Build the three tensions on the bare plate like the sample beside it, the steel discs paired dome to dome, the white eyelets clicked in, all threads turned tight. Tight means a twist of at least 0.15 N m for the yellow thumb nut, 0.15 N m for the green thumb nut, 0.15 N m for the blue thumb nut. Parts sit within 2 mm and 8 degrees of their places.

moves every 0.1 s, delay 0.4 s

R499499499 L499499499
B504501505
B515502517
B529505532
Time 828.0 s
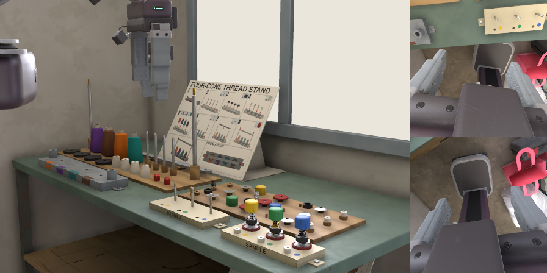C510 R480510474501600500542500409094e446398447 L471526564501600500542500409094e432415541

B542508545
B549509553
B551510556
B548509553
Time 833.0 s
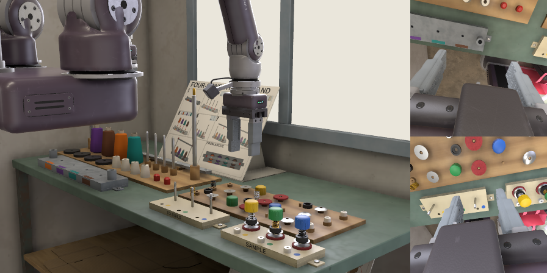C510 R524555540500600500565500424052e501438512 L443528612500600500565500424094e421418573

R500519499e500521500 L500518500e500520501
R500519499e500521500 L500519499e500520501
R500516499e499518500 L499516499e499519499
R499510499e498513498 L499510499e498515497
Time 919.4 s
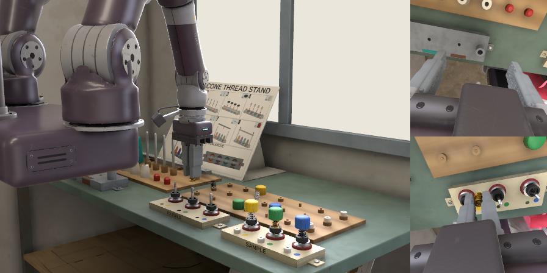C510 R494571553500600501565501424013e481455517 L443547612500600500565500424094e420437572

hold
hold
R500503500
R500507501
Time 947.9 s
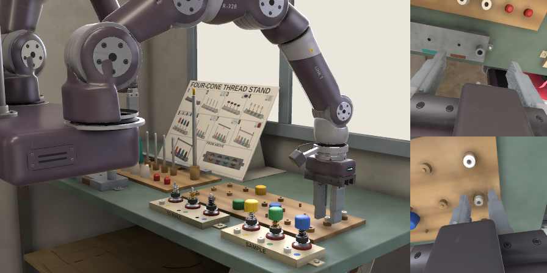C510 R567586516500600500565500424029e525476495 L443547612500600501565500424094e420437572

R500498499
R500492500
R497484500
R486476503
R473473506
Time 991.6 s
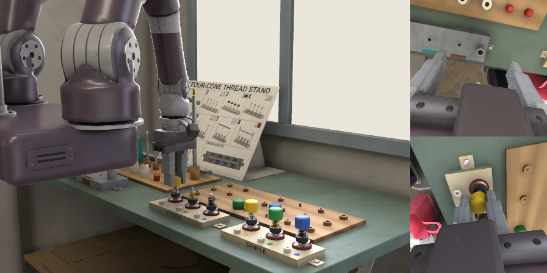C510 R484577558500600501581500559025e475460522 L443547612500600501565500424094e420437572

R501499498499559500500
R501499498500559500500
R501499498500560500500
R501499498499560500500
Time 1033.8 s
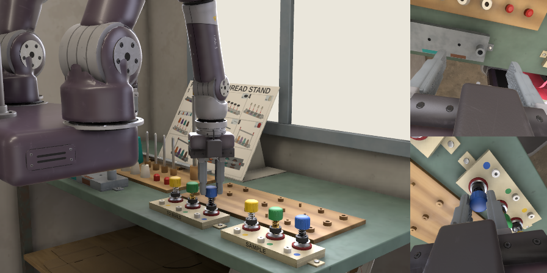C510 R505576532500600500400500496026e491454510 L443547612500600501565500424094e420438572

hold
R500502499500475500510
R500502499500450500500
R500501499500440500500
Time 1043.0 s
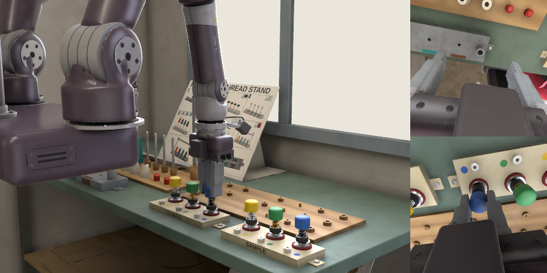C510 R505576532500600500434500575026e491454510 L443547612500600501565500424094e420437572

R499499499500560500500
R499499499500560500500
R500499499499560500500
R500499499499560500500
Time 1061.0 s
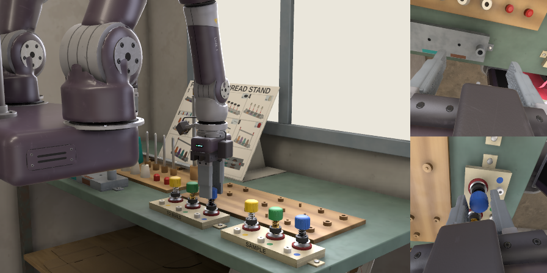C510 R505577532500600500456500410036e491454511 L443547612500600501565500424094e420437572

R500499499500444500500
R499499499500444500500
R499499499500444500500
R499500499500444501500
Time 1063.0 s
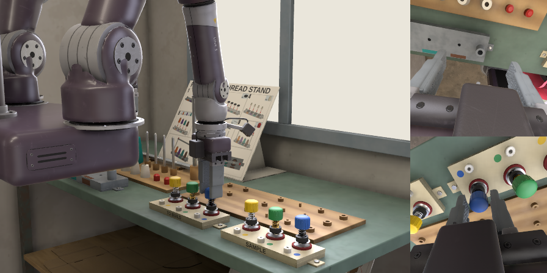C510 R505577532500600500443500582036e491454510 L443547612500600501565500424094e420437572

R500499500500555500500
R500499499500557500500
R499500499500557499500
R499500499499557499500
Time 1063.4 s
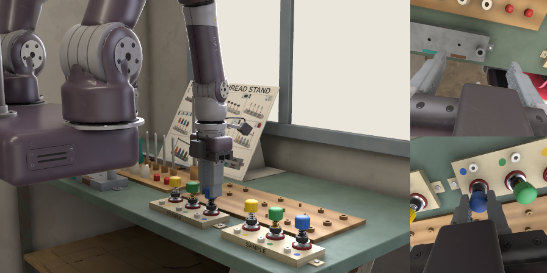C510 R505577532500600500446500584026e491454510 L443547612500600501565500424094e420437572

R499500499499557500500
R500500499500557500500
R500500499500557500500
R500500499499557500500
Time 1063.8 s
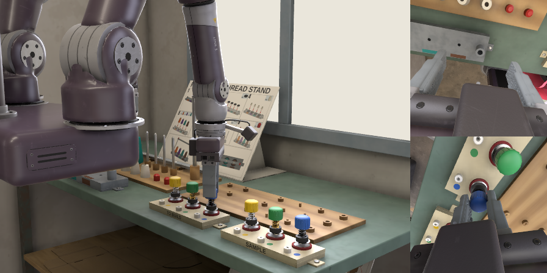C510 R505577532500600500525499597026e491454510 L443547612500600501565500424094e420437572

R500500499499558500500
R500500499500557500500
R500500499500557500500
R499500498500557500500
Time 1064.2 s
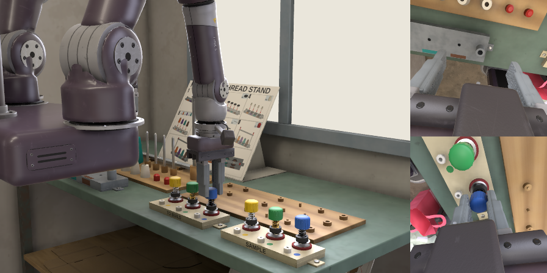C510 R505577532500600500588499547026e491454510 L443547612500600501565500424094e420437572

R499500498500557500500
R499500499500557500500
R500500499500557500500
R499499499500557500500
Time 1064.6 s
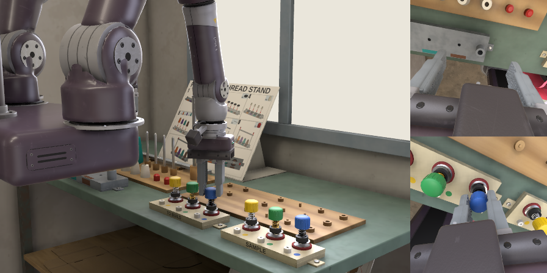C510 R505577532500600500597500476026e491454510 L443547612500600501565500424094e420437572

R499499499500557500500
R500500499500558500500
R500500499500557499500
R500500499500557499500
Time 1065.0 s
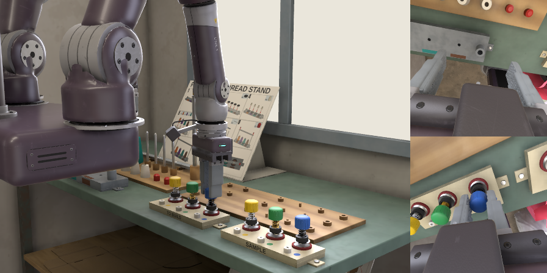C510 R505577532500600500539500408026e491455510 L443547612500600501565500424094e420437572

R500500499500557500500
R499500499500557500500
R499500499499557500500
R499500499499556500500
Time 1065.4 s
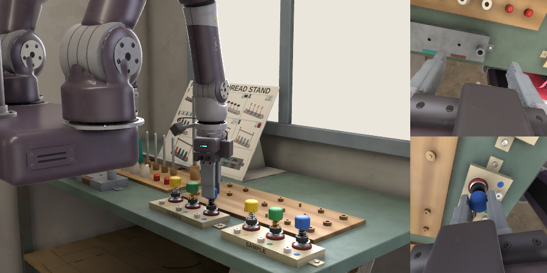C510 R505577532500600500457500410026e491454510 L443547612500600501565500424094e420437572

R500500498500550500500
R499499498500542500500
R499499498500532500500
R499499499500523500500
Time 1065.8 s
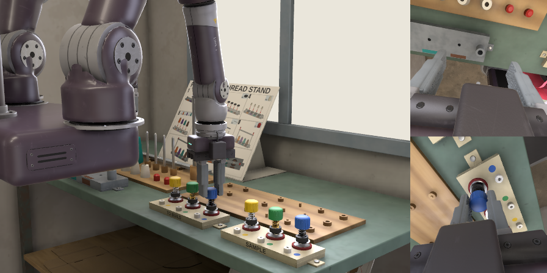C510 R505577532500600500405500470027e491454511 L443547612500600501565500424094e420437572

R499499499500514500500
R500499499500506500500
hold
hold
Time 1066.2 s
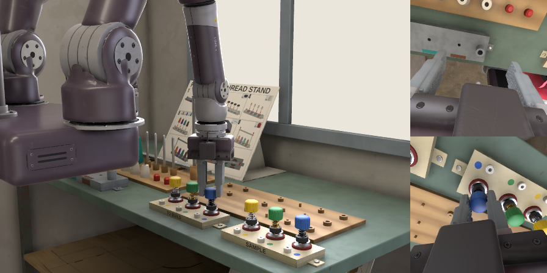C510 R505577532500600500403500525026e491454511 L443547612500600501565500424094e420437572

R500499499500476500511
R500499499500451500500
R500499499500440500500
R500500500501440501500
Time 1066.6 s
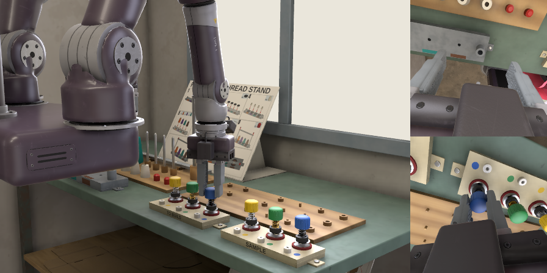C510 R505577532500600500405500533025e491454511 L443547612500600501565500424094e420437572

R500500500501440501500
R500499499500440500500
R499499499500439500500
R499499499500440500500
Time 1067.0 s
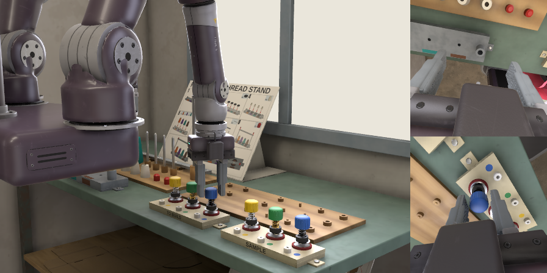C510 R505577532500600500406500465036e491454511 L443547612500600501565500424094e420437572

R500499499501440500500
R500500499501440501500
R499500499500440501500
R499499499500440500500
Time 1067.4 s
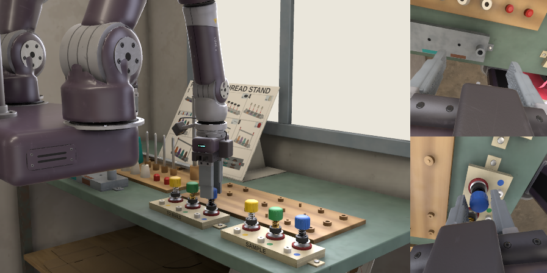C510 R505577532500600500469500405036e491455511 L443547612500600501565500424094e420437572

R500499499500440500500
R500499499500439500500
R499500499501439500500
R499500499501439500500
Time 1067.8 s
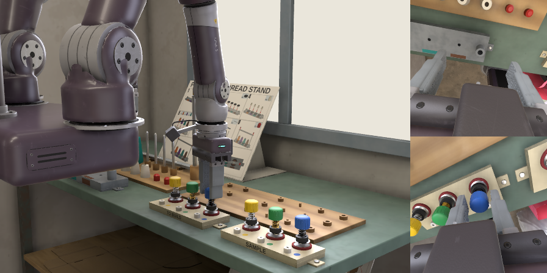C510 R505577532500600500555500416036e491455510 L443547612500600501565500424094e420437572

R500499499500440500500
R500499499500440500500
R499499499500439500500
R499499499501440500500
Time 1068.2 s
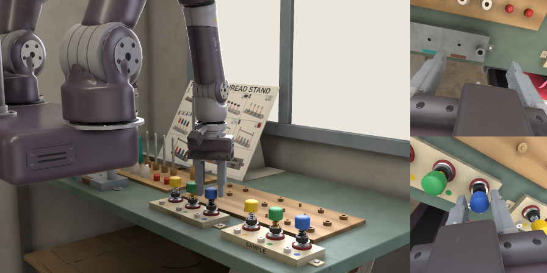C510 R505577532500600500600500491036e491455510 L443547612500600501565500424094e420437572

R500499499501440500500
R500499498500440500500
R500499498500440500500
R500499499501440500500
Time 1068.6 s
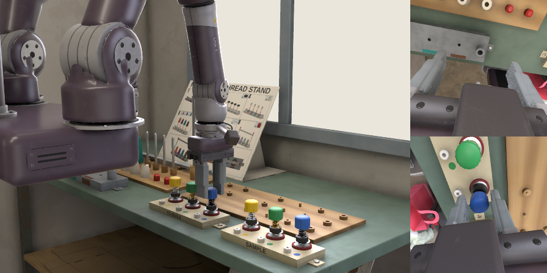C510 R505577532500600500568500573036e491455510 L443547612500600501565500424094e420437572

R500500499501440500500
R500500499500444500464
R500499499500466500500
R500499499500492500500
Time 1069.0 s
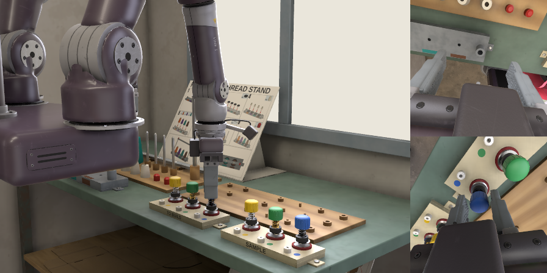C510 R505577532500600500486500599036e491455510 L443547612500600501565500424094e420437572

R499499499500521500500
R499499499500544500500
R499499499500555500500
R500499499500557500500
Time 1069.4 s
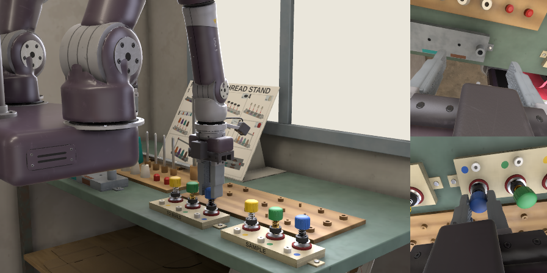C510 R505577532500600500430500572026e491455510 L443547612500600501565500424094e420437572

R500499499500557500500
R500500499499557500500
R500500499499557500500
R499500499500558499500
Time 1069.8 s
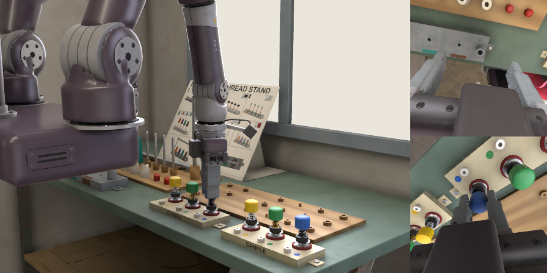C510 R505577532500600500485500599027e491455510 L443547612500600501565500424094e420437572

R499500499499557500500
R500500499499556500500
R500500499500558500500
R500500499500558500500
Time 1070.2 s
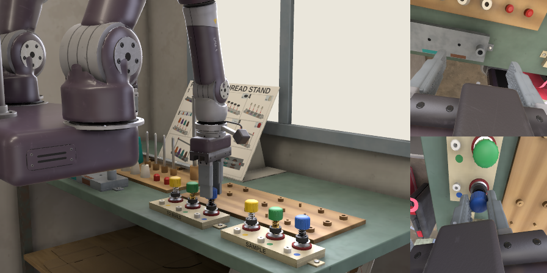C510 R505577532500600501563499578027e491455510 L443547612500600501565500424094e420437572

R500500499500557500500
R499500499500557500500
R499500499500557500500
R499500498500557500500
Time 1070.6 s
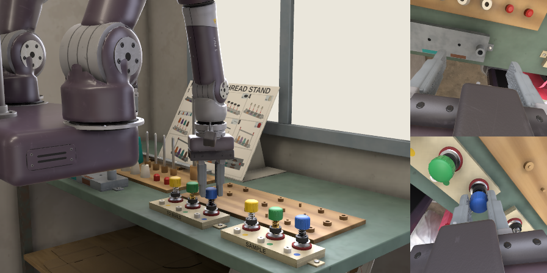C510 R505577532500600500600500506027e491455510 L443547612500600501565500424094e420437572

R499500498500557500500
R499500498500557500500
R500500499500557500500
R500500499500557500500
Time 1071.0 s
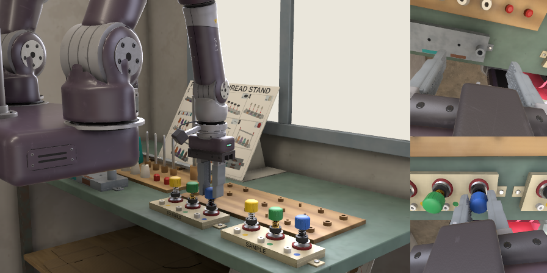C510 R505577532500600500571500430027e491455511 L443547612500600501565500424094e420437572

R500500499500556500500
R499499499500556500500
R499499499500558500500
R500500499499557500500
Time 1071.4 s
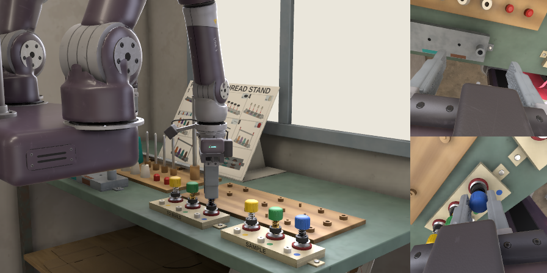C510 R505577532500600500506500400027e491455510 L443547612500600501565500424094e420437572

R499500499499557500500
R499500499500556500500
R500500498500549500500
R499500499499541500500
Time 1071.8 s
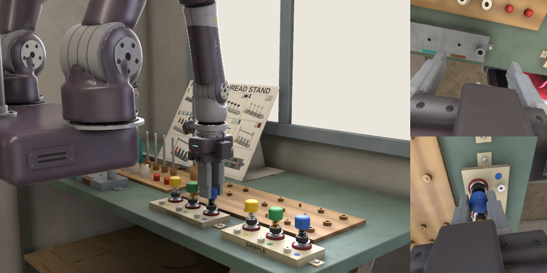C510 R505577532500600500423500436026e491455510 L443547612500600501565500424094e420437572

R499499499500532500500
R499499500500524500500
R499499499500514500500
R500499499500506500500
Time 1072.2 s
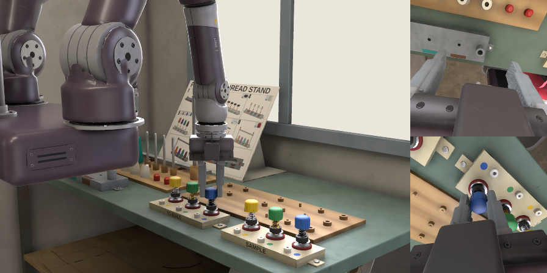C510 R505577532500600500400500498027e491455510 L443547612500600501565500424094e420437572

hold
hold
R500499499500501500513
hold
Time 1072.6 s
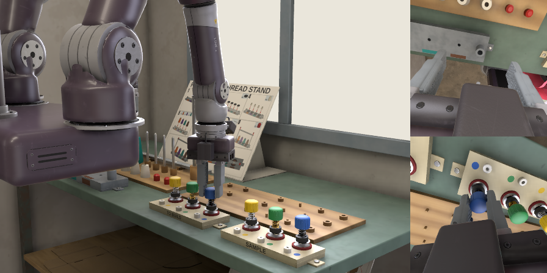C510 R505577532500600500406500533025e491455511 L443547612500600501565500424094e420437572

hold
hold
R499498499
R499493499
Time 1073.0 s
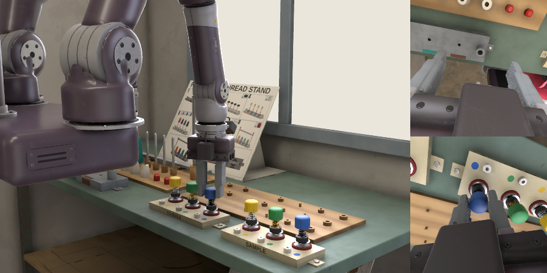C510 R505577532500600500406500534039e491455511 L443547612500600501565500424094e420437572

R500485499
R500471499
R499458499500498500540
R499453499500493500540
R499454499500489500540
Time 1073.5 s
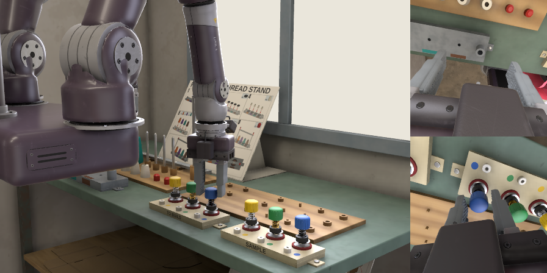C510 R505576532500600500406500534038e491454510 L443547612500600501565500424094e420437572

R500465499500487501520
R500478499500487501500
R500490499499492500500
hold
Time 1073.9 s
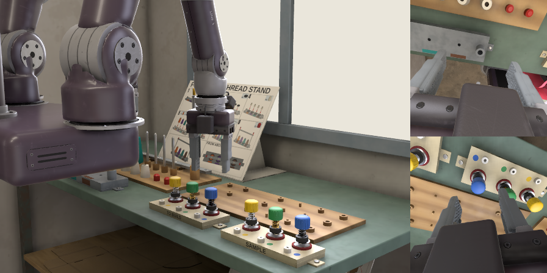C510 R505560532501600500405500530074e486442502 L443547612500600501565500424094e420437572

hold
hold
hold
hold
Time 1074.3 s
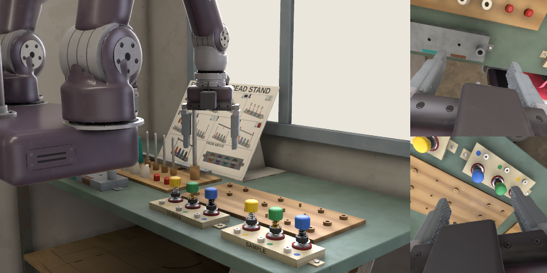C510 R505550532500600500401500514094e482436497 L443547612500600501565500424094e420438572

hold
hold
hold
hold
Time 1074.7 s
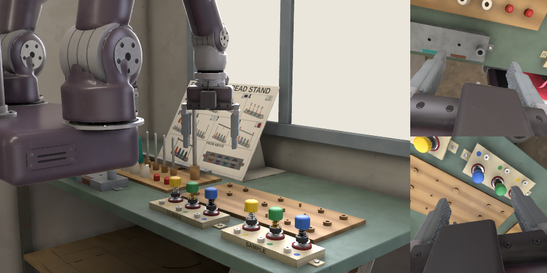C510 R505550532500600500401501514094e482436497 L443547612500600501565500424094e420437572

hold
hold
hold
hold
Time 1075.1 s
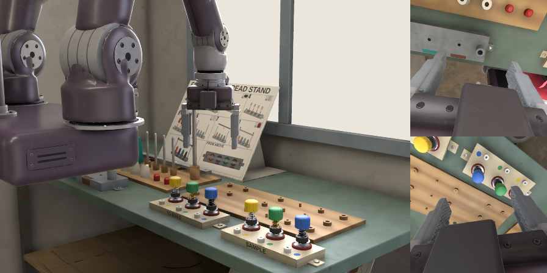C510 R505550532500600500401500514094e482437497 L443547612500600501565500424094e420437572

done
